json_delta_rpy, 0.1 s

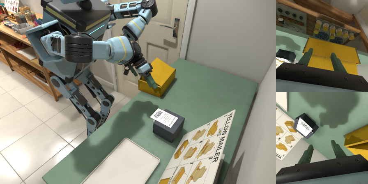R 569 -158 156, 60 -14 -79, -51 69 -51, 60. L 412 35 90, 60 -8 -80, 15 99 1, 60. Base. Camera 766 -867 715, -28 72 -64, 93 37 0

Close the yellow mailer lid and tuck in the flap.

{"right": {"position": {"x": -2.5, "y": -20.5, "z": -2.7}, "rotation": {"roll": -5.7, "pitch": -1.2, "yaw": 4.8}}}
